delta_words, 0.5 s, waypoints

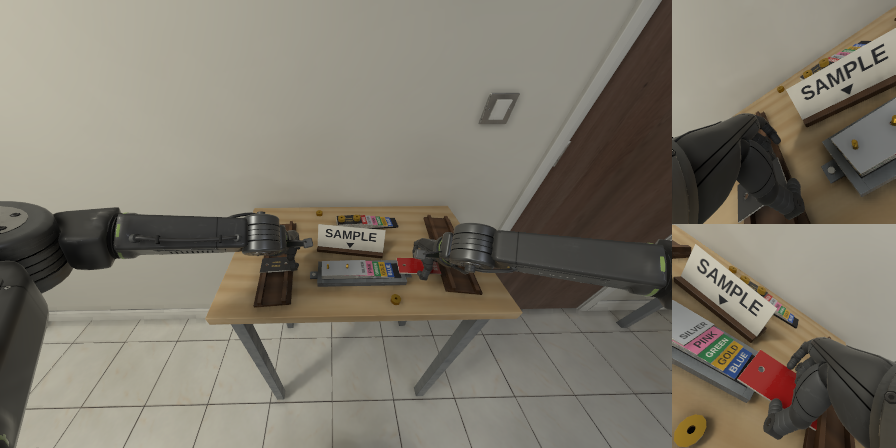R 207 454 376, -15 99 0, 6 1 100, 29, tips 13 11 91, 13 68 91, 5 38 54, -9 34 49, -17 32 45. L -102 453 405, 17 98 1, 7 0 -100, 33, tips 12 -8 92, 13 -71 92, 6 -37 62, -8 -34 55, -18 -32 50. Base. Camera 507, 0 64 77, 100 0 0

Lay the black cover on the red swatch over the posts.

R left 143 up 6 away 9 ccw 4 close 15t500504499i500495499m500500500r500500500l501500500 L left 63 down 8 away 6 ccw 2 tipleft 1 open 1t500500500i500500500m500500500r500500500l500500500
